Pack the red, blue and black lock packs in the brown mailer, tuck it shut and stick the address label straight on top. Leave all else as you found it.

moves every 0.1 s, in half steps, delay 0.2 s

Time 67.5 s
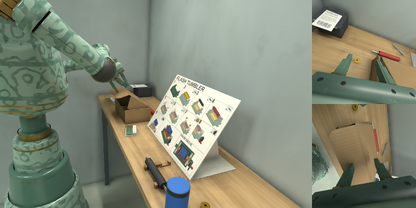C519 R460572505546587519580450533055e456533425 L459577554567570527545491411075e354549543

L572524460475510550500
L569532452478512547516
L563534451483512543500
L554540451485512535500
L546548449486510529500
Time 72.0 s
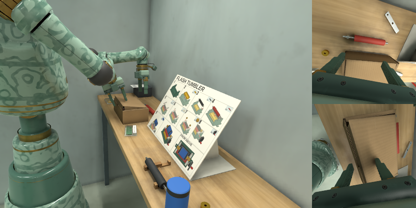C519 R457592504532594514587465536059e452536425 L486581534509599487530485406099e409535533

R500510500 L462502571512548468500
R500508500 L464504567514544467490
L467504566519540467500
R500498500 L468504567524538465490
R500472500e513490500 L471506566531536466500
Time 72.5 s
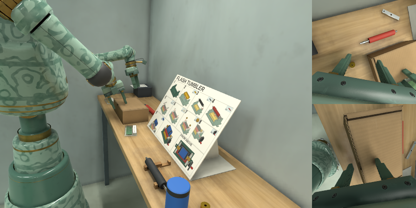C519 R457596504532594513587465536059e451537425 L474580555534593488477496403068e383541548

R503444499501500503497 L472508564534532468489
R513440496504498511500 L472508564540528469500
R526452493508496520492 L472508564548526468490
R537464489511496528500 L474506561553520471500
R541470489513496531493 L474506556556514474500e439512483
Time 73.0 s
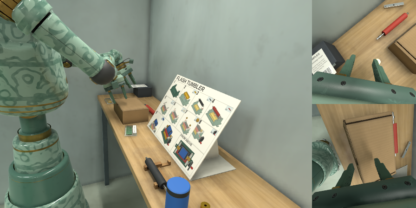C519 R459586503526595516588470536050e457533422 L466582573559581502453537420037e362544551

R546470489514496534500 L475506554557506480500e450518470
R547470488514496534487 L475504550559500485500e463524463
R549468482514496530500 L476500544556496490500e477528453
R556468474511496523470 L477498540551492497500e490532444
R566464457506498514500 L478498534548488502500
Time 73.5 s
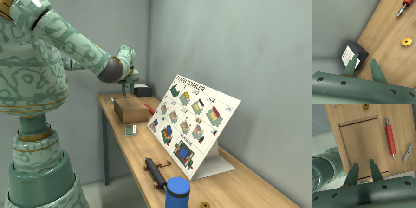C519 R470578501499596527593491537030e464530414 L459583587573561531457576452037e350547546

R569466447 L481498529540488505500
R545478464 L490498515523492503500
R514494489 L496500504508496502500
hold
hold
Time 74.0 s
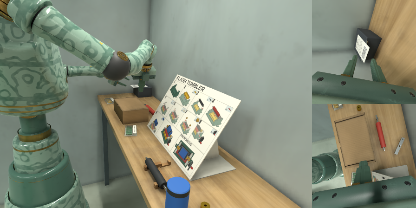C519 R486570491487594532593500538000e470525404 L454582596569544557458589482037e350554533

L511516510502500496500
L522532522504500493500
L528532525502500492500
L527524522
L525514522501500498500
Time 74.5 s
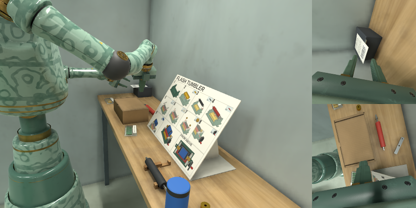C519 R486570491487594532593500538000e470525405 L457587600570541559461591484037e356554533

L523506521501500498496
L522502518
L520500514500500500487
L510498507
L502496501500500500491
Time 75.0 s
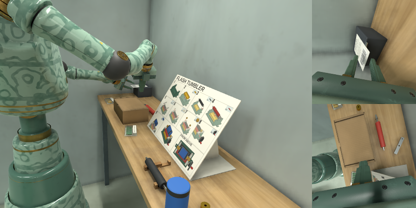C519 R486570491487594532593500538000e470525405 L464589606571539559463591484024e365553537

L500496500
L500496500
hold
hold
L498498499500500500495
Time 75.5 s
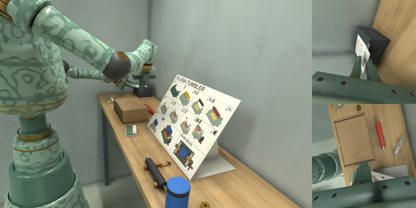C519 R486570491487594532593500538000e470525405 L465589606571539559463591484015e365552537

hold
L500500500500500500497
L500500500
L500496500500500500497
L498482499
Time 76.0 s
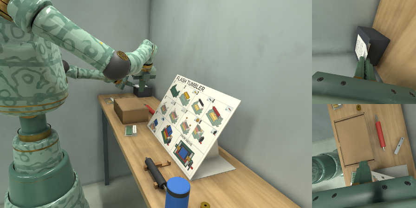C519 R486570491487594532593500538000e470525405 L465589606571539559463591484003e365552537

L495472497
L490454493
L488444492
L488442492
L491446487497502501500
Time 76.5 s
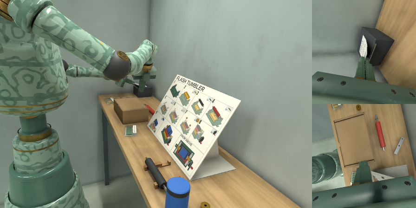C519 R486570491487594532593500538000e470525405 L464583606571539559463591484000e362552539

L495458453487508509500e474490516
L501470413477516515500
L503482396476516521500
L503486396477510524500
L504488394482502522500
